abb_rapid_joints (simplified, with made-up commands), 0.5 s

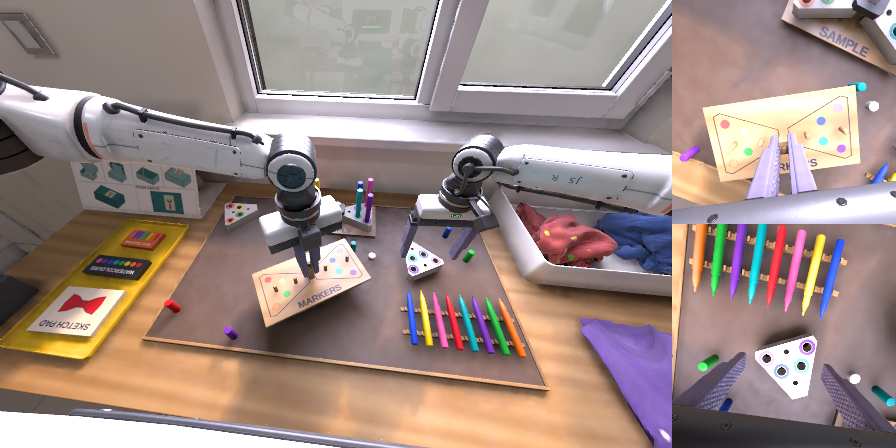R joints 94 38 -105 92 -87 78 -129, 497 -190 74, 0 0 -100, -5 100 0, 111. L joints 104 28 -108 110 97 -75 -69, 403 89 109, 0 0 -100, 52 -85 0, 12. Torso joints 318. Base. Camera 151 8 527, 68 6 -73, 9 -100 0
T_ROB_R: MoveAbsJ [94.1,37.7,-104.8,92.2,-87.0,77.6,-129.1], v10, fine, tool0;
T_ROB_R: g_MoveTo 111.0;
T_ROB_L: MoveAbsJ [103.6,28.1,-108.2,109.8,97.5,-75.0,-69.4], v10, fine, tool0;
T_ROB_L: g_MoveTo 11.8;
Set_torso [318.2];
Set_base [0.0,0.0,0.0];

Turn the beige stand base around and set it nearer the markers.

T_ROB_R: MoveAbsJ [94.2,37.8,-104.8,92.5,-87.1,77.5,-129.0], v10, fine, tool0;
T_ROB_L: MoveAbsJ [102.0,23.0,-106.6,107.2,97.0,-75.3,-87.2], v80, fine, tool0;
T_ROB_L: g_MoveTo 0.0;
Set_torso [319.4];
Set_base [-0.1,0.0,0.0];
